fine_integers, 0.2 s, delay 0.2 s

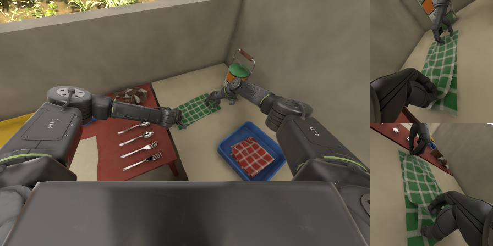R 609 -171 813, 0 1 -100, 30 95 1, 33, tips 13 17 104, 20 65 105, 5 61 105, -8 34 55, -18 32 50. L 481 37 829, 0 0 -100, -96 29 0, 0, tips 14 -39 102, 20 -44 105, 6 -46 105, -9 -36 47, -18 -35 43. Base. Head 0 60. Camera 121 0 1435, 50 0 -87, 0 -100 0
60905,-17130,81272,4721,31044,162,3336,1257,1675,10402,1993,6456,10515,528,6085,10510,-825,3414,5455,-1756,3220,4954,48095,3703,82889,18653,-25250,-13,0,1438,-3866,10213,1957,-4427,10488,580,-4569,10472,-886,-3578,4700,-1820,-3484,4253,0,0,0,0,10459

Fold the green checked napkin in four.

60605,-17814,81049,4726,31051,174,5608,1253,-5,10293,1991,6752,10515,531,7228,10504,-825,3412,5545,-1757,3320,5038,48111,3698,82916,18648,-25247,-24,37,1443,-4952,9714,1799,-3772,10216,488,-3778,10066,-905,-3596,4671,-1760,-3405,4315,1,2,1,22,10456
